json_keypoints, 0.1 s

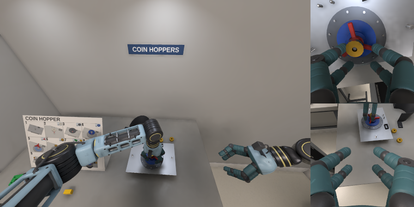R 286 -302 227, 20 76 -62, 97 -26 0, 38, tips 19 -27 131, 19 27 131, -19 27 131, -19 -27 131. L 400 -27 97, 0 1 -100, -41 -91 0, 40, tips 18 24 131, 19 -33 132, -19 -24 131, -19 24 131. Base. Camera 137 -10 665, 77 -8 -63, -11 -99 0
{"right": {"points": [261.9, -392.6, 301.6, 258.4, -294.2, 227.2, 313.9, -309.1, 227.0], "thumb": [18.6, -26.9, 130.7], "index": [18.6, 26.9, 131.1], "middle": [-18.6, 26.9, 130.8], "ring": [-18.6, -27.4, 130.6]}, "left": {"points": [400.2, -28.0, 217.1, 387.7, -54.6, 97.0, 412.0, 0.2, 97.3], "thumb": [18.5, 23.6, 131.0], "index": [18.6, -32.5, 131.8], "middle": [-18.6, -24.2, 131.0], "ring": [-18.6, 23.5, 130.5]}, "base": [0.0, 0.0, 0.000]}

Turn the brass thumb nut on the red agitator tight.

{"right": {"points": [262.5, -393.6, 301.1, 259.0, -295.3, 226.7, 314.5, -310.2, 226.6], "thumb": [18.6, -26.4, 131.0], "index": [18.6, 27.3, 131.1], "middle": [-18.6, 27.6, 130.6], "ring": [-18.6, -27.7, 130.5]}, "left": {"points": [426.3, -20.3, 216.4, 415.9, -43.6, 96.4, 436.7, 2.8, 96.3], "thumb": [18.6, 23.8, 131.3], "index": [18.6, -22.5, 130.8], "middle": [-18.6, -24.6, 131.0], "ring": [-18.6, 23.8, 130.6]}}
